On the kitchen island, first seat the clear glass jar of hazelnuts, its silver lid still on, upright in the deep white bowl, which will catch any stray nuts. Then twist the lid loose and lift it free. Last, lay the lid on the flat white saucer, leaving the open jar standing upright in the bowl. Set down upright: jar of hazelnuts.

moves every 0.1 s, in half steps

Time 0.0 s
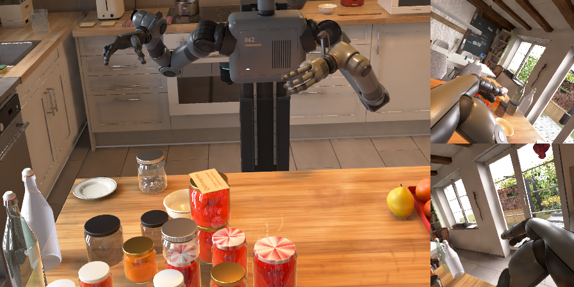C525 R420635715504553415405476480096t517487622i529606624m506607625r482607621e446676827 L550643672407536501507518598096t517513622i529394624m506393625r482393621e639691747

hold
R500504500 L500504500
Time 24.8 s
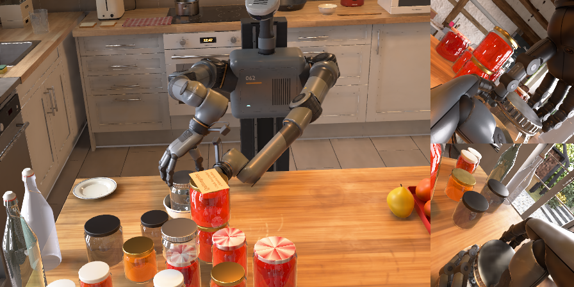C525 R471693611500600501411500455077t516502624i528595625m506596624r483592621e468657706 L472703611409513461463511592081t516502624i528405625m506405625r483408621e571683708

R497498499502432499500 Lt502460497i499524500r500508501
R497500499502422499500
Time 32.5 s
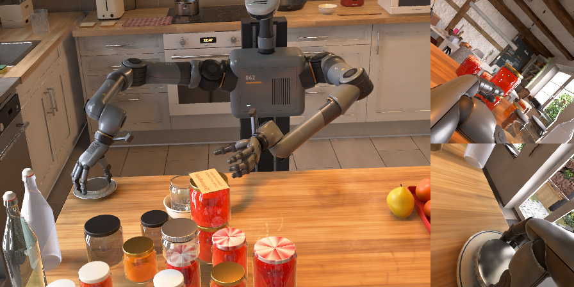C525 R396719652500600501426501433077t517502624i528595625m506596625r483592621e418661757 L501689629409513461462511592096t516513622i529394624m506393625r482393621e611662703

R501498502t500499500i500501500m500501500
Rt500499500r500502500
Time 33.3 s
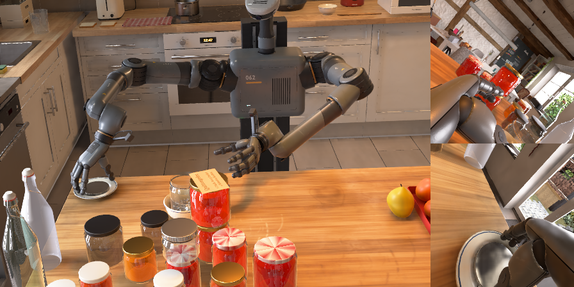C525 R396719653500600501426500433096t517489622i529604624m506604625r482604621e418661757 L501689629409513461462511592096t516513622i529394624m506393625r482393621e611662703

Rt500496499m500503500
Rt500501501m500503500
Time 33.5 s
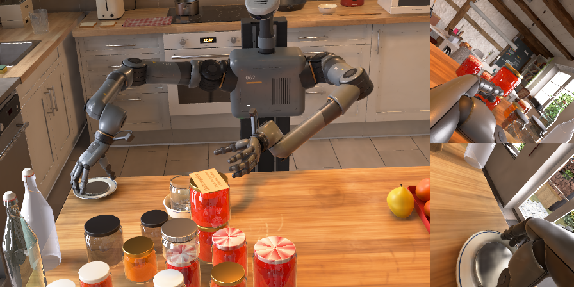C525 R396719653500600501426500433096t517485621i529605624m506606625r482607621e418661758 L501689629409513461462511592096t516513622i529394624m506393625r482393621e611662703

Rt500503501
hold
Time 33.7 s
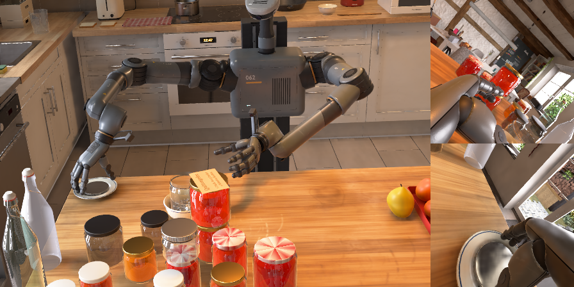C525 R396719653500600501426500433096t517486621i529605624m506606625r482607621e418661758 L501689629409513461462511592096t516513622i529394624m506393625r482393621e611662703

R499500498
R499498498
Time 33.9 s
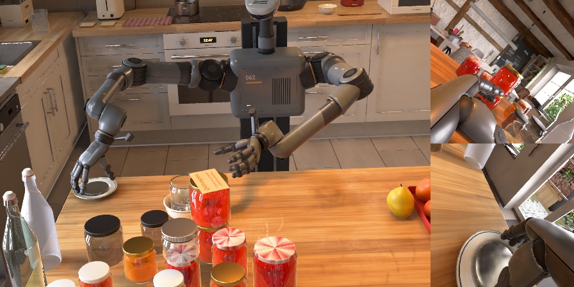C525 R396718652500600501426500433096t517487622i529605624m506607625r482607621e418661758 L501689629409513461462511592096t516513622i529394624m506393625r482393621e611662703

R500498500m500502499
R500496500
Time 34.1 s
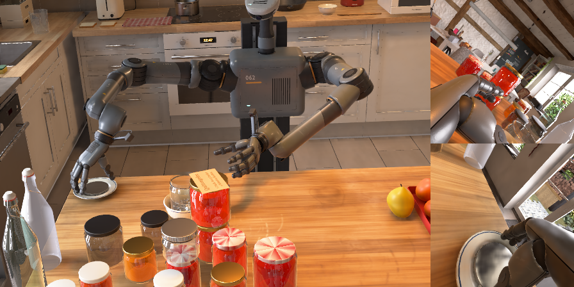C525 R396718652500600501426500433096t517487622i529605624m506608624r482607621e418661758 L501689629409513461462511592096t516513622i529394624m506393625r482393621e611662703

Rm500500499
R500494500m500499500
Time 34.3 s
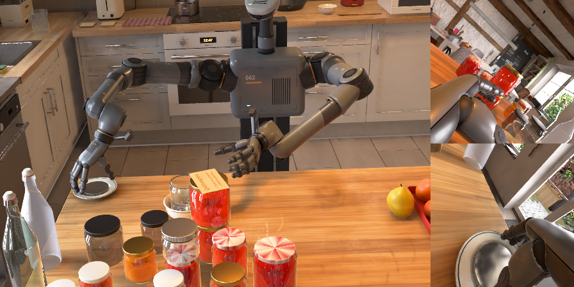C525 R396718652500600501426500433096t517487622i529605624m506608624r482607621e418661757 L501689629409513461462511592096t516513622i529394624m506393625r482393621e611662703

hold
R500492500m500499501
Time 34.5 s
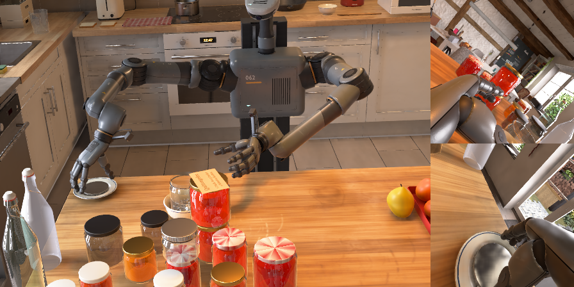C525 R396717652500600501426500433096t517487622i529605624m506607624r482607621e418661758 L501689629409513461462511592096t516513622i529394624m506393625r482393621e611662703

R501488502
R503474503498500501500
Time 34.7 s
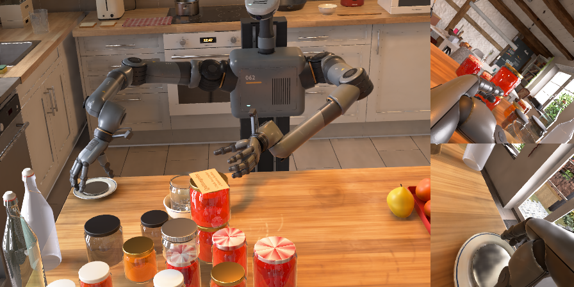C525 R396716653500600501426500433096t517487622i529605624m506607625r482607621e419660758 L501689629409513461462511592096t516513622i529394624m506393625r482393621e611662703

R505462507496500502500
R512448517492500506500
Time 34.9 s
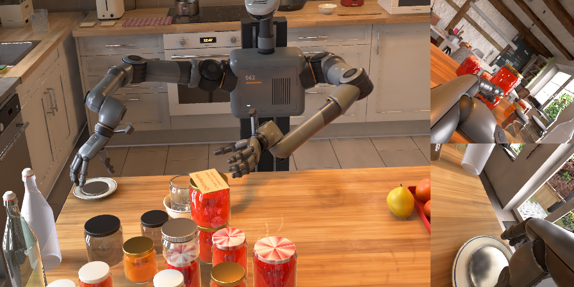C525 R397711653499600499425498433096t517487622i529605624m506607625r482607621e418659759 L501689628409513461462511592096t516513622i529394624m506393625r482393621e611662703

R522438530486500508500
R529432542481500512500
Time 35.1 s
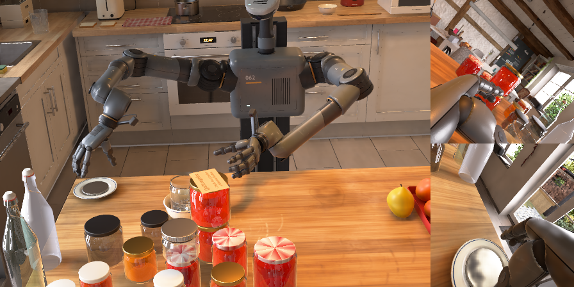C525 R399704657495600492426491434096t517487622i529605624m506607625r482607621e419654764 L501689628409513461462511592096t516513622i529394624m506393625r482393621e611662703

R534430548479500516500
R533436547478500514500
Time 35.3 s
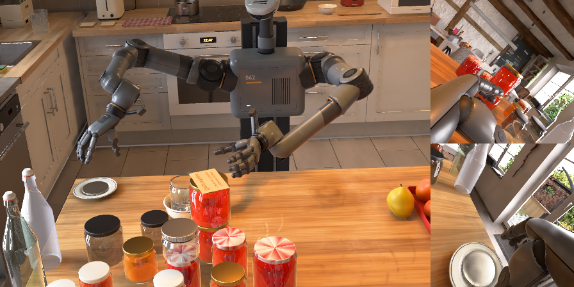C525 R403696662488598484427480435096t517487622i529605624m506607625r482607621e420647773 L501689629409513461463511592096t516513622i529394624m506393625r482393621e611662703

R531444541480500513500
R521462528486500508500
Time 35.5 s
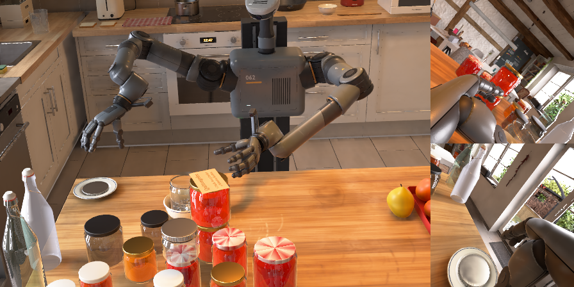C525 R406691666483596477428472437096t517487622i529605624m506607625r482607621e423641780 L501689629409513461463511592096t516513622i529394624m506393625r482393621e611662703

R511478515493500505500
R502492505
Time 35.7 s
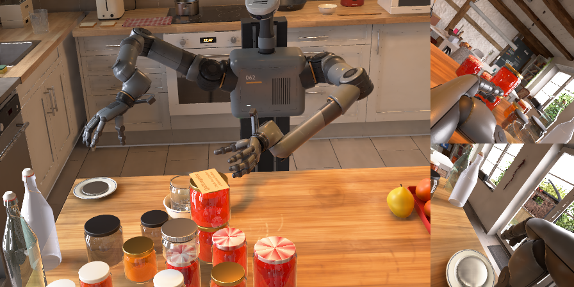C525 R407689667482595475428470437096t517487622i529605624m506607625r482607621e424639783 L501689629409513461462511592096t516513622i529394624m506393625r482393621e611662703

R501498502
hold
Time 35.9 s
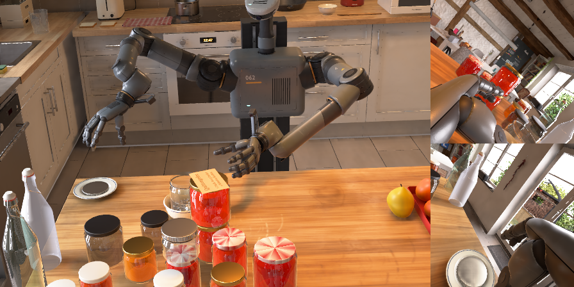C525 R407689667482595475428470437096t517487622i529605624m506607625r482607621e424639783 L501689628409513461462511592096t516513622i529394624m506393625r482393621e611662703

hold
hold
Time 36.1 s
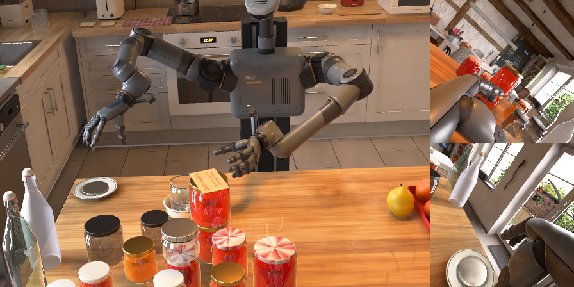C525 R407689667482595475428470437096t517487622i529605624m506607625r482607621e424639783 L501689629409513461462511592096t516513622i529394624m506393625r482393621e611662703

hold
hold
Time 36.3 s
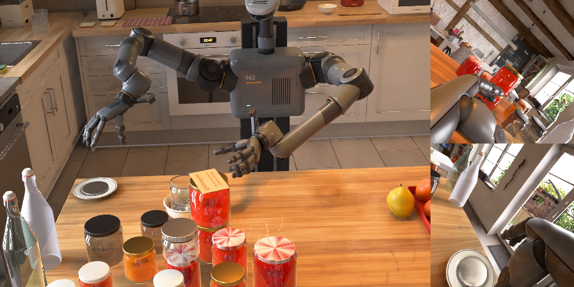C525 R407689667482595475428470437096t517487622i529605624m506607625r482607621e424639783 L501689629409513461462511592096t516513622i529394624m506393625r482393621e611662703

hold
hold
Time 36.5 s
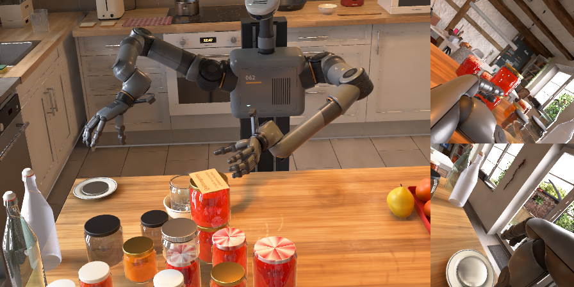C525 R407689667482595475428470437096t517487622i529605624m506607625r482607621e424639783 L501689629409513461462511592096t516513622i529394624m506393625r482393621e611662703

done
